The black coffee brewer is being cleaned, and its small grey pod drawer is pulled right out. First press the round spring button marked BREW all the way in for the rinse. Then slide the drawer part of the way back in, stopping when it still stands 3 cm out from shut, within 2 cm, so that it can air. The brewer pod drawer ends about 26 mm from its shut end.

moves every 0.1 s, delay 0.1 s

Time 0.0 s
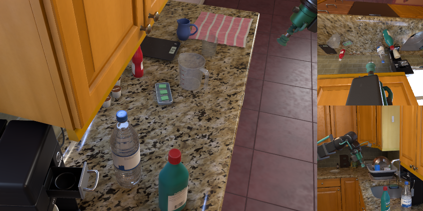C544 R569603408462592507497506400040e601568386

hold
R497501499501499501500
R493503497502497502500
R485505493505493505500
R477508490508490507500
R472510488509487509500
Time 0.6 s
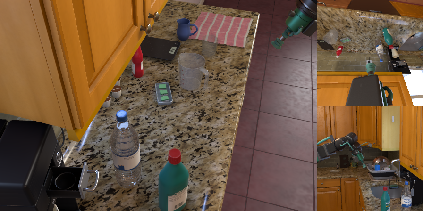C544 R565604406457590509503511401040e600570384

R471511488509487510500
R471511488510487510500
R471510487510487509500
R470510487510486510500
R470510488509486510500
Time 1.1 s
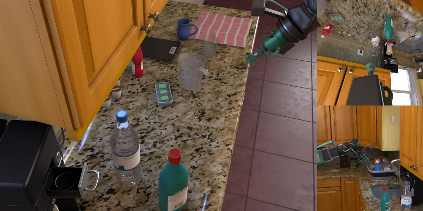C544 R549610399441580511523530407040e595578377

R471511488509486510500
R471511487510487510500
R471511487510487510500
R471510487510486509500
R471510488510486509500
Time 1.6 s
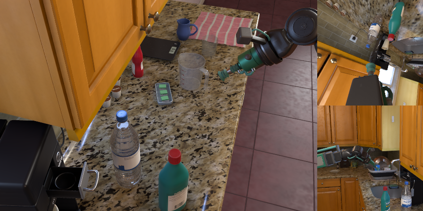C544 R534616393425566508537551422040e588588372

R471511488509487510500
R471511487509487510500
R471511487509487509500
R471510488510487509500
R470511488510486510500
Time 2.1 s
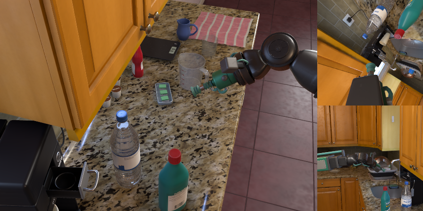C544 R519621386415552498543569443040e580598371

R471510487510486510500
R470510487510486510500
R471511487510486509500
R470511488509486509500
R471511488509487509500
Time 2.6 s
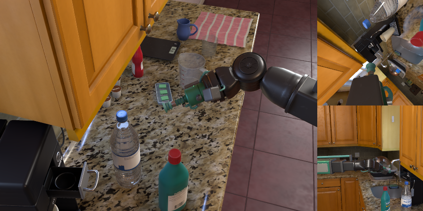C544 R501628379409537482540586470040e565611372

R471510488510487510500
R471510488510487510500
R471510488510486509500
R471510488509486509500
R471510488509487509500
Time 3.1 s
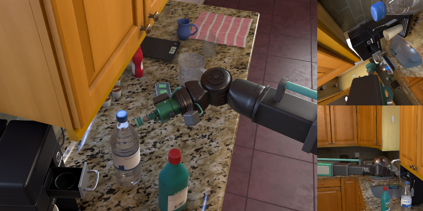C544 R486633373410525466529596494040e550620375

R476509490508489508500
R483506494506492506500
R490502497504495504500
R496501498
hold
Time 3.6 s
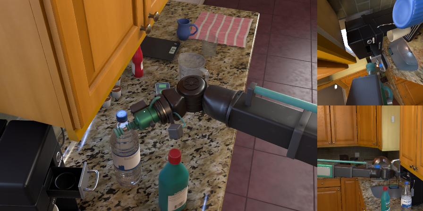C544 R478635370412520457520598507040e541624377

hold
R499500500
R495501499
R489504497
R478508494
R468511490499500499500
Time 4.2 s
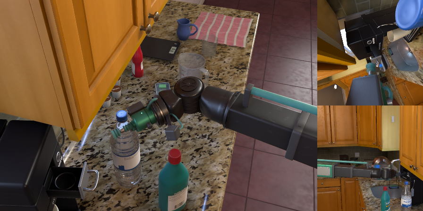C544 R476636369412521457520598507040e539625376

R459513486
R456513483
R460511483500501500500
R467508485
R478505489
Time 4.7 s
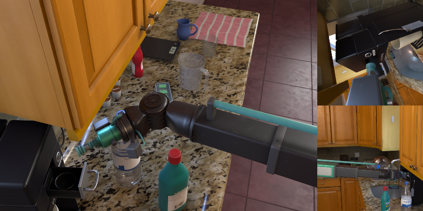C544 R454643361412521457521598506040e517631370

R486504494
R491503495
R492502495
R492501496
R492501497
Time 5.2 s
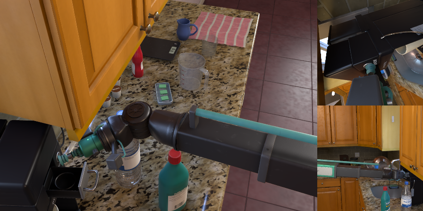C544 R448645358412521457521598505040e513632368

hold
hold
hold
R503499503
R511498506
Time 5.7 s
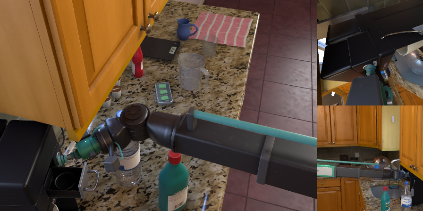C544 R447645357412521457520598505040e512632367

R522496509500503500500
R532494511500507500500
R542494508500511500500
R548495503501514500500
R545498496501515500500
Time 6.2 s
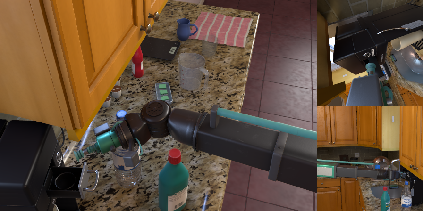C544 R462643361408521468521598503040e532630364

R537499489500513500500
R523502480500511500500
R512503474500510500500
R501503473500510500500
R493502477500509500500
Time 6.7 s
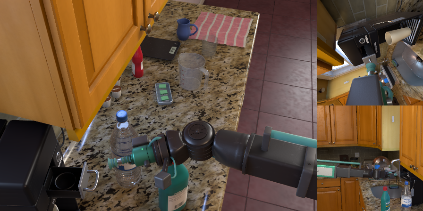C544 R476643352403521489521598499040e546630346

R486502485500507500500
R484501494500505500500
R484501498
R486500500
R487500501
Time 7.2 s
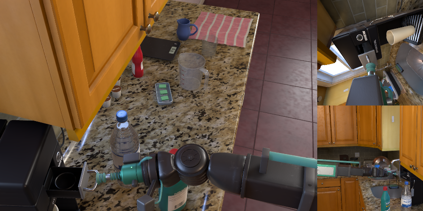C544 R469644346402521498521598497040e539631339

R485500502
R484501502
R484501502
R486500501
R488500501
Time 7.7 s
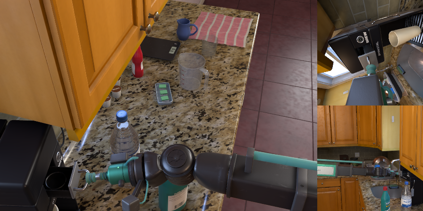C544 R463644347402521498521598497040e534631340

R492500501
hold
hold
hold
R505500501
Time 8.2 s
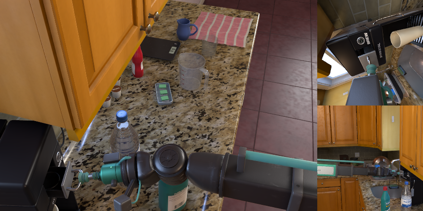C544 R461643347402521498521598497040e531631340

R513499500
R526495499
R536491498
R541487498
R539485498
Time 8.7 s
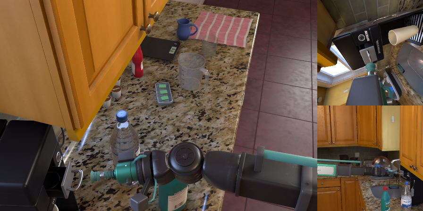C544 R470642346402521498521598497040e541629339

R528487499
R518491499
R508496500
R502499500
hold
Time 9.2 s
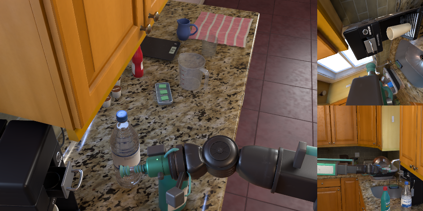C544 R483636346402521498521598497040e554624338

hold
hold
hold
hold
hold
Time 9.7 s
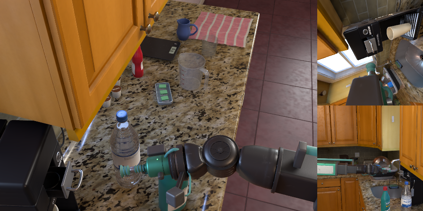C544 R483636346402521498521598497040e554624338

hold
hold
hold
hold
hold
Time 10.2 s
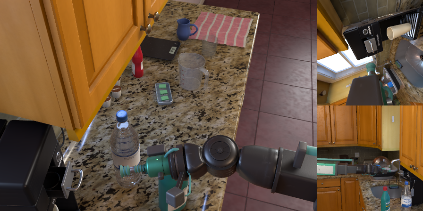C544 R483636346402521498521598497040e554624338

done
